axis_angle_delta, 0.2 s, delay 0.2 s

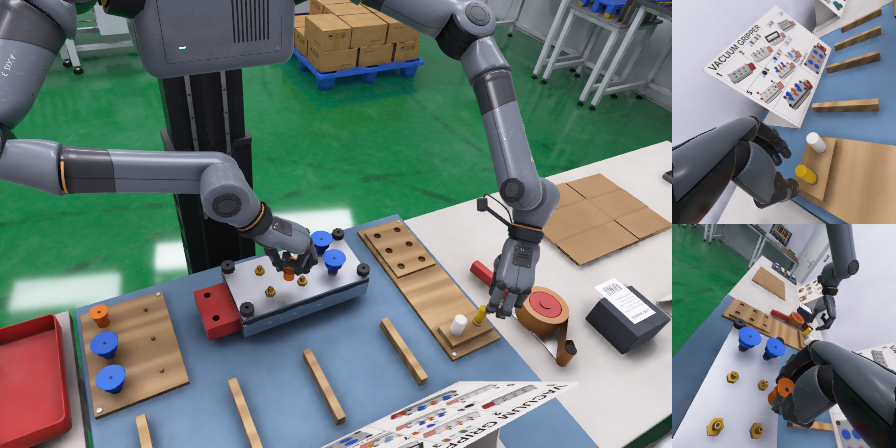R 399 14 155, -1 0 -100, 35 94 0, 16, tips 17 32 123, 25 65 125, 6 65 124, -13 42 57. L 607 376 108, 0 0 -100, -76 65 1, 30, tips 17 -24 124, 26 -70 125, 6 -70 124, -13 -40 67. Base. Camera 937 -230 821, -62 39 -68, 46 88 9

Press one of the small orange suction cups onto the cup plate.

right position: -0.5 3.5 -0.3; rotation: 0.37 -0.93 0.07 0.3; gripper: 0.2; thumb: 0.7 4.2 -2.4; index: -0.2 -2.3 -0.9; middle: 0.0 -2.2 -1.1; ring: 0.0 -0.1 0.1
left position: 0.0 0.0 0.0; thumb: 0.0 0.0 -0.1; index: 0.0 0.0 0.0; middle: 0.0 0.0 0.0; ring: 0.0 0.0 0.0
base: 0.0 0.0 0.0
